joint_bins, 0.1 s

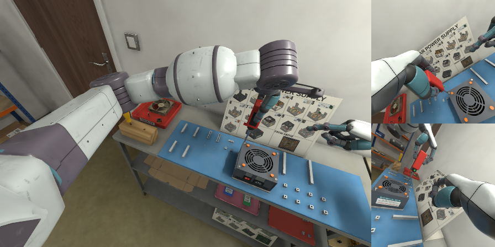R joints 69 74 -69 97 143 -40 -75, 662 -338 1045, 22 42 -88, 43 77 47, 0, tips 44 96 117, 40 136 150, 7 50 80. L joints 85 24 -70 115 43 -98 70, 636 -74 1134, 1 1 -100, -99 12 0, 36, tips 19 -29 153, 31 -85 154, 7 -86 154. Torso joints 541. Base. Head 20 46. Camera 140 28 1521, 66 24 -72, 34 -94 0

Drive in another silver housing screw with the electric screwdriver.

128 128 128 128 128 128 128 0 128 128 128 128 128 128 128 128 128 130 127 129 127 130 128 125 45 128 128 128 128 128 128 128 128 128 128 128 128 128 128 128
